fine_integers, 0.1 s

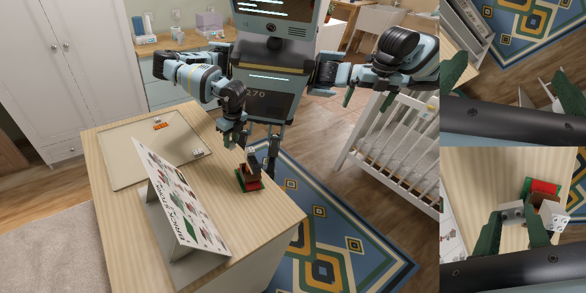R 470 -95 1027, 0 1 -100, -83 56 0, 31. L 339 339 1185, 0 0 -100, 0 100 0, 110. Base. Camera 1100 17 1583, -72 -18 -67, -25 97 2
47016,-9489,102675,-14655,27726,96,3051,33851,33944,118513,-5,31410,-14,11000,0,0,0

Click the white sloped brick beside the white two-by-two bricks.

47026,-4264,103475,-10522,29534,83,3,33838,33965,118544,-5,31405,-28,11000,2,4,0
